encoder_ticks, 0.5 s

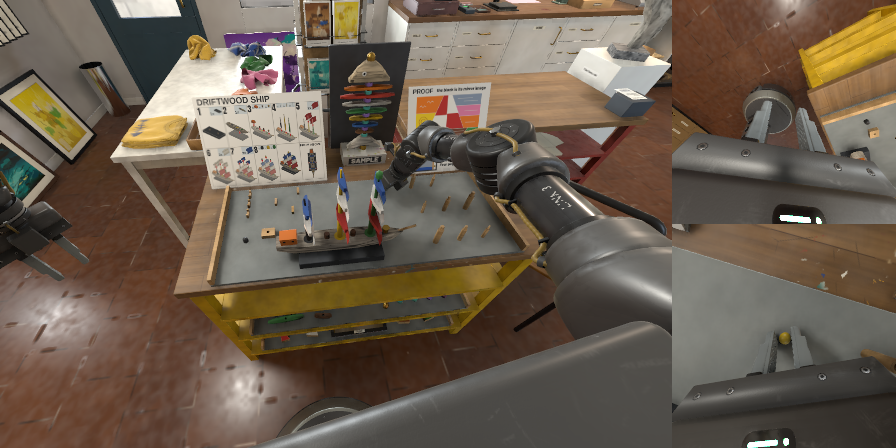R joints 81 25 -121 41 -35 17 -81, 750 -352 827, 38 16 -91, 38 -93 0, 21. L joints 113 47 -126 87 -74 24 -11, 526 423 1001, -11 -9 -99, 67 -74 -1, 35. Torso joints 764. Base. Camera 125 -20 1456, 62 -16 -76, -26 -97 0
2974,2330,677,2510,1650,2246,1127,21,3336,2582,614,3041,1207,2325,1926,35,764,0,0,2048

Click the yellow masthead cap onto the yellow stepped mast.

2993,2343,681,2541,1637,2235,1131,0,3336,2582,614,3043,1207,2325,1927,35,764,0,0,2048
